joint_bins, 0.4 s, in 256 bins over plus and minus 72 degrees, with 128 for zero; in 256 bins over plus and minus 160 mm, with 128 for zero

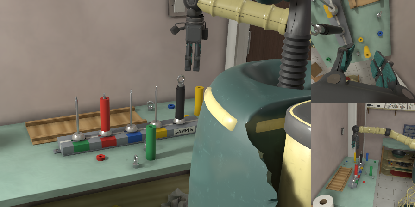R joints 101 40 89 80 97 98 -20, 871 -244 211, 0 0 -100, 87 -50 0, 56. Torso joints 548. Base. Camera -543 507 709, 85 -37 -38, -39 -92 2

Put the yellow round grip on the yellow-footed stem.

123 132 124 127 125 121 122 128 128 128 128 128
